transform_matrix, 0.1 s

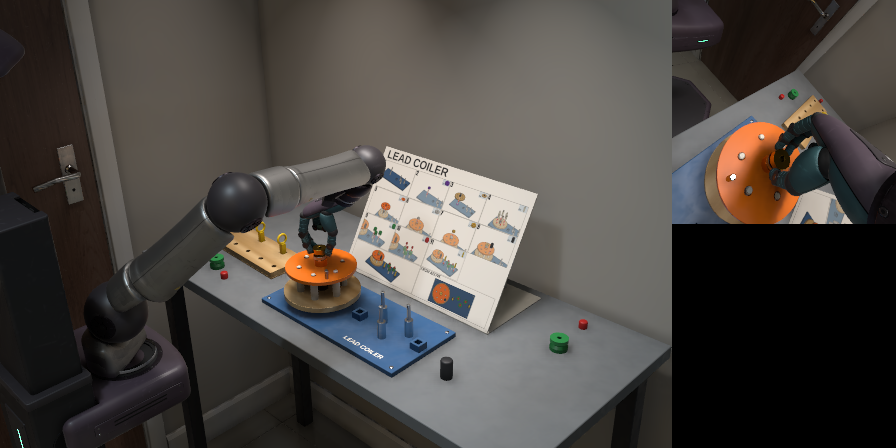R 511 -59 937, 1 1 -100, -27 96 1, 25, tips 16 26 125, 24 66 126, 6 66 125, -10 40 66, -21 39 60. Base. Camera -463 -1225 1733, 59 68 -44, 74 -68 -5
matrix: -0.962 -0.273 0.009 0.511 -0.273 0.962 0.009 -0.059 -0.011 0.006 -1.000 0.937; gripper: 0.025; thumb: 0.016 0.026 0.125; index: 0.024 0.066 0.126; middle: 0.006 0.066 0.125; ring: -0.010 0.040 0.066; little: -0.021 0.039 0.060
base: 0.000 0.000 0.000

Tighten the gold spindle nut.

matrix: -0.993 -0.119 0.004 0.511 -0.119 0.993 0.000 -0.059 -0.003 -0.001 -1.000 0.935; gripper: 0.010; thumb: 0.016 0.036 0.122; index: 0.023 0.061 0.124; middle: 0.006 0.064 0.124; ring: -0.010 0.040 0.065; little: -0.021 0.038 0.059
